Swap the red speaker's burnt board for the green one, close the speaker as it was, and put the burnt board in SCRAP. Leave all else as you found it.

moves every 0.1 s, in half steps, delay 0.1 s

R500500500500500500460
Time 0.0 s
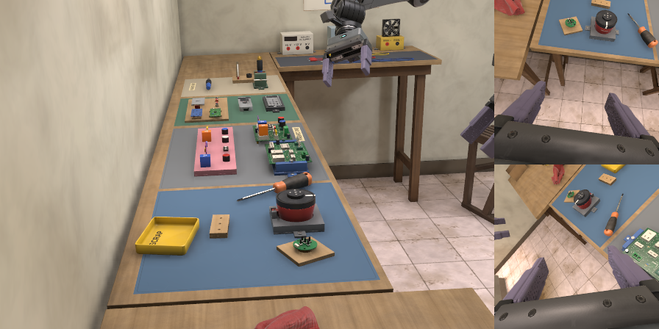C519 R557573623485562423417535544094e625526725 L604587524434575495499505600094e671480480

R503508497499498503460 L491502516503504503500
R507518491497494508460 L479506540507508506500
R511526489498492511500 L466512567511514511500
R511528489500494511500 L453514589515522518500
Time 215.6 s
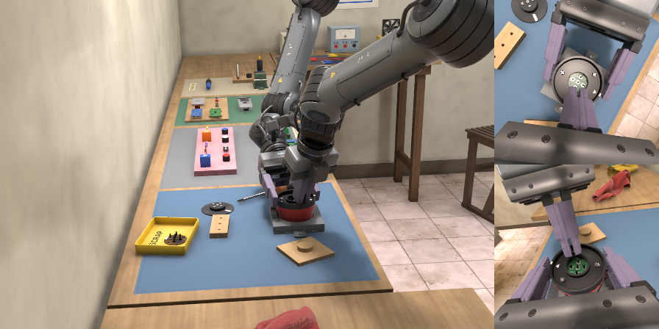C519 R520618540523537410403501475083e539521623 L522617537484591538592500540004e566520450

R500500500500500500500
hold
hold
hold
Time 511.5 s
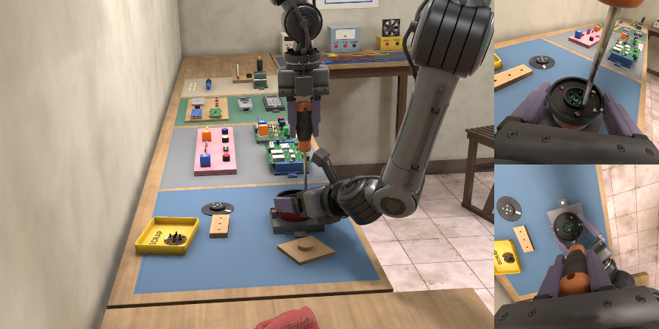C519 R524583536502600500600498507033e513484602 L520619543451531581586500551081e569527461

R500500500498408501500
R500500500500402500500
R499500498500402500500
R499498498500402500500
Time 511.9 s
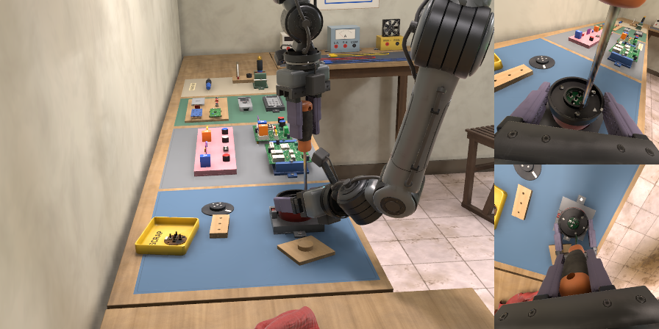C519 R524583536502600501570498571033e512478599 L520619543451531582586500551081e569527461

R500498500500402500500
R500500500499402498500
R500500500500402500500
R500500500500402500500
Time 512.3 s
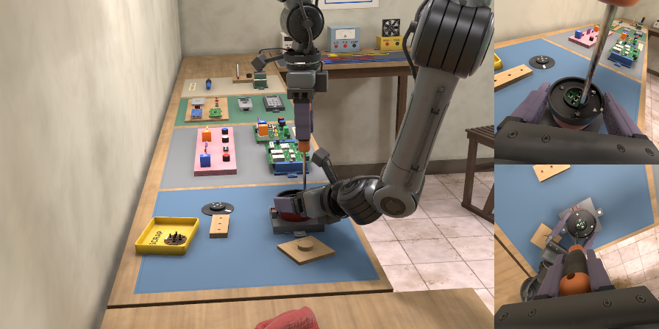C519 R524583535501600502503498600033e512472594 L520619543451531582586500551081e569527461

R500500500500402500500e500482489
R500500500499410498500e500498500
R501500502499444498500
hold
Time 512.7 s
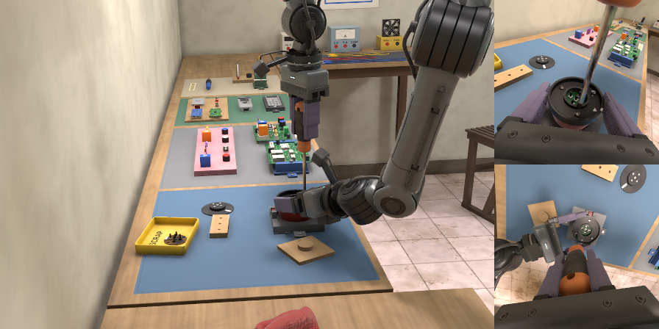C519 R524583536501600502445499584033e512470592 L520619543451531581586500551081e569527461

R500498500
hold
hold
hold
R500500500498458501500e500506504
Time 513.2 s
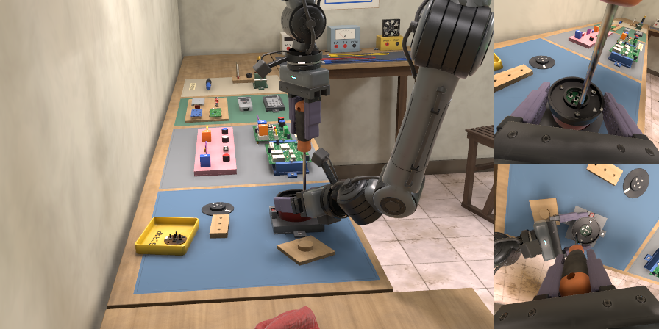C519 R524582536501600502441499581033e512470592 L520619543451531581586500551081e569527461

R500500500498418501500e500504504
R500500500500406500500e501504502
R500500500500406500500
R500500500500404500500e499494498
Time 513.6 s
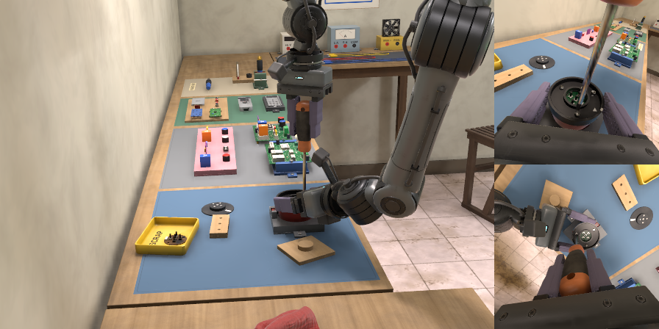C519 R525583536499600502405499531033e512469592 L520619543451531582586500551081e569527461

R500500500500404500500e500506504
R501502502500406500500e500504504
R500502500500404500500e500502504
R500502500500404500500e498500507
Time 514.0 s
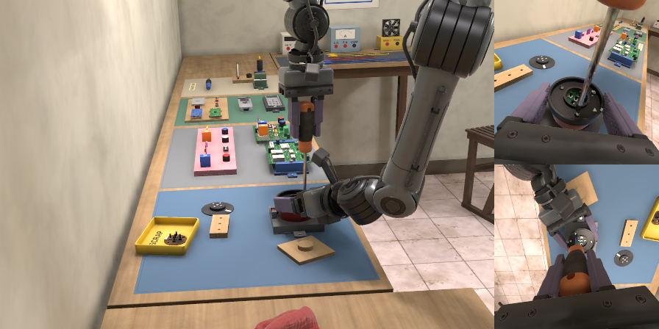C519 R525583536498600501408499460033e511470593 L520619543451531582586500551081e569527461

R500500500499412498500e498502507
R500498500500444500500
R500500500500480500500
hold
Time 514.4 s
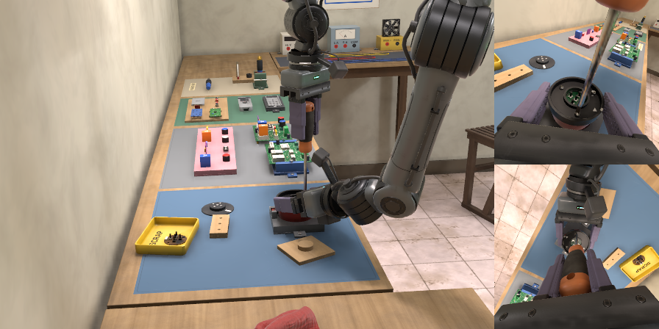C519 R525583536498600500433499426033e511470594 L520619543451531581586500551081e569527461

hold
hold
R500502500502500499500
hold
hold
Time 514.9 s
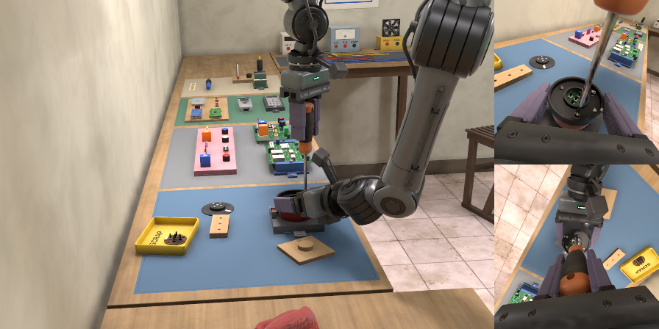C519 R525583536499600501433500426033e511470593 L520619543451531582586500551081e569527461

hold
R499500503501500502500
R500502504
hold
hold
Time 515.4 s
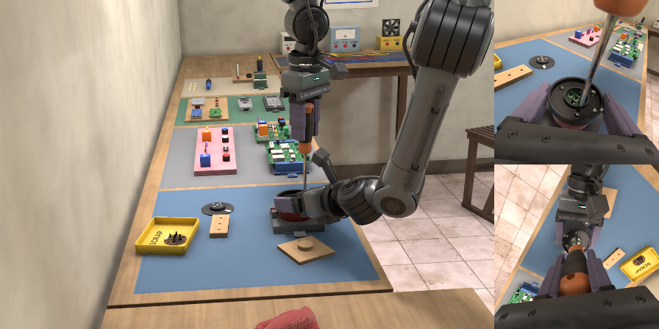C519 R525584536498600501433500426033e511470593 L520619543451531582586500551081e569527461

hold
R500508500
R500518500498506501500
R500514500498542501500 L502500499
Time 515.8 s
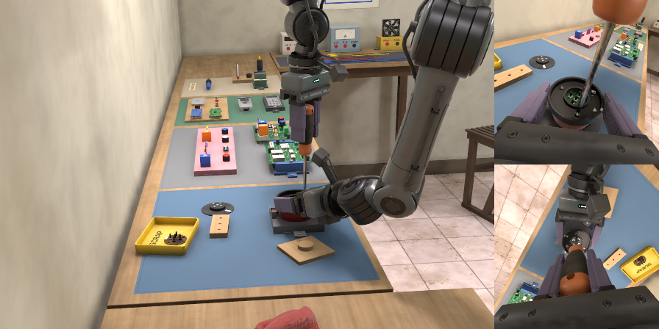C519 R525585536498600501432499427033e512472593 L520619543451531581586500551081e569527461

R500506500500582500500
R500506500500598500500
R500506500498602501500
R500506500498604501500
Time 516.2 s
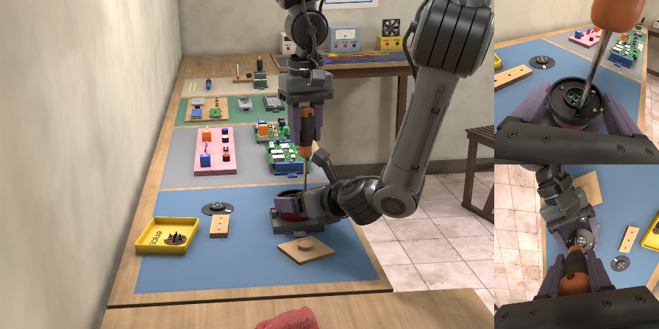C519 R525585536499600502400499495033e513479597 L520619543451531582586500551081e569527461

R500506500500602500500
R500506500500602500500
R500506500500602500500
R501506502498604501500
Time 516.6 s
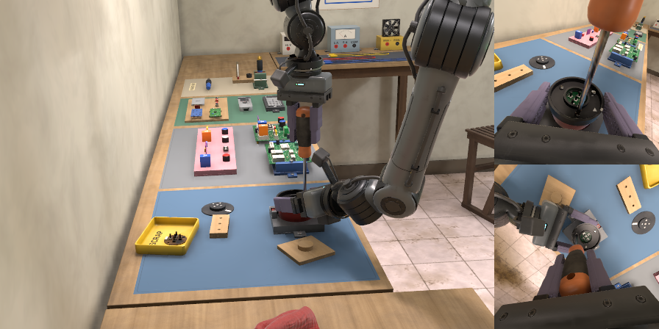C519 R525586536501600502418499558033e515486600 L520619543451531582586500551081e569527461

R501506502498596501500e504512509
R500506500500560500500
R500506500
R501506502501504502500
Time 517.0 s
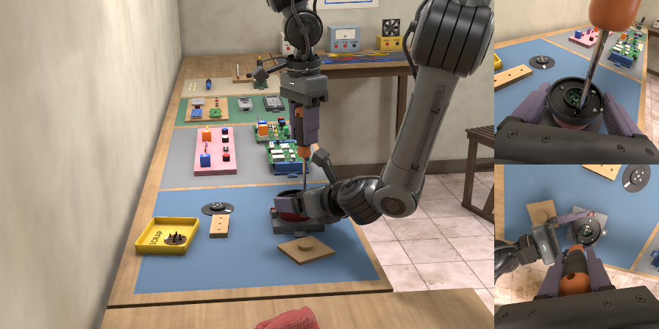C519 R524586536502600502452499588033e515488601 L520619543451531582586500551081e569527461

hold
hold
R501506502500544500500
R501508502500588500500e503510507
R501508502500602500500e501508508
